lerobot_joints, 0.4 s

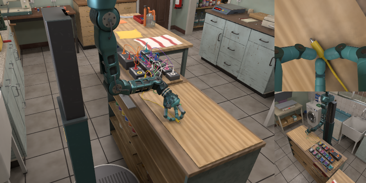R joints -4 -2 87 -67 -71 -93, 428 -132 894, 18 -42 -89, -35 82 -45, 12, tips 0 -16 137, 14 8 137, -9 5 137. Torso joints 833. Base. Camera -186 -933 1717, 35 76 -54, 91 -40 1
{"j1.pos": -4.4, "j2.pos": -1.7, "j3.pos": 86.6, "j4.pos": -67.3, "j5.pos": -70.6, "j6.pos": -92.7, "grip.pos": 8, "thumb_x.pos": 0.0, "thumb_y.pos": -16.2, "thumb_z.pos": 136.6, "index_x.pos": 14.2, "index_y.pos": 8.2, "index_z.pos": 136.6, "middle_x.pos": -9.0, "middle_y.pos": 5.2, "middle_z.pos": 136.9, "t1.pos": 833.5, "forward.pos": 0.0, "left.pos": 0.0, "turn_left.pos": 0.0}

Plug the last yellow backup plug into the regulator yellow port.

{"j1.pos": -4.4, "j2.pos": -1.8, "j3.pos": 87.2, "j4.pos": -67.2, "j5.pos": -70.8, "j6.pos": -93.2, "grip.pos": 0, "thumb_x.pos": 0.0, "thumb_y.pos": -11.2, "thumb_z.pos": 133.6, "index_x.pos": 7.2, "index_y.pos": 4.2, "index_z.pos": 132.6, "middle_x.pos": -6.5, "middle_y.pos": 3.5, "middle_z.pos": 133.0, "t1.pos": 833.5, "forward.pos": -0.1, "left.pos": 0.0, "turn_left.pos": 0.0}
